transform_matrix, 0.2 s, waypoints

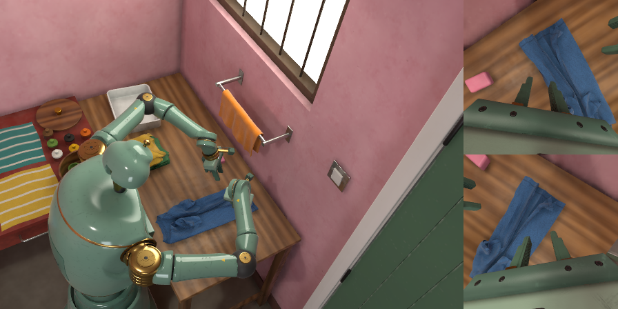R 577 -57 132, 25 25 -94, 71 -70 0, 39. L 575 106 130, 24 -23 -94, -72 -70 -1, 33. Base. Camera -95 -833 1672, 39 51 -77, 87 -49 12
right matrix: 0.656 0.713 0.248 0.577 0.668 -0.701 0.249 -0.057 0.351 0.002 -0.936 0.132; gripper: 0.039
left matrix: 0.656 -0.715 0.243 0.575 -0.677 -0.699 -0.232 0.106 0.335 -0.012 -0.942 0.130; gripper: 0.033
base: 0.000 0.000 0.000

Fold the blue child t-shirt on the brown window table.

right matrix: 0.647 0.719 0.254 0.594 0.668 -0.695 0.265 -0.059 0.367 -0.001 -0.930 0.118; gripper: 0.044
left matrix: 0.641 -0.727 0.246 0.593 -0.682 -0.687 -0.252 0.104 0.352 -0.006 -0.936 0.116; gripper: 0.044
